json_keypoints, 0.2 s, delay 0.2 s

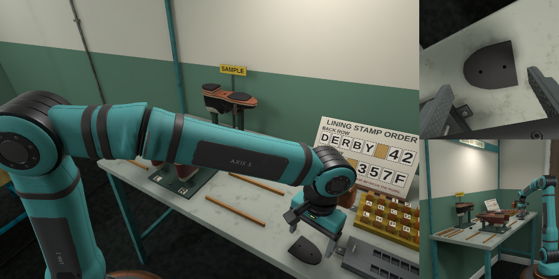R 318 -561 57, 0 1 -100, 47 88 1, 87. Camera -123 -499 611, 78 34 -52, 36 -93 -7
{"arm": {"points": [318.0, -561.5, 176.5, 293.0, -607.7, 56.2, 342.7, -513.4, 56.9]}}

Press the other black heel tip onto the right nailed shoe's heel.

{"arm": {"points": [317.7, -561.4, 164.4, 292.7, -607.7, 44.1, 342.3, -513.3, 44.6]}}
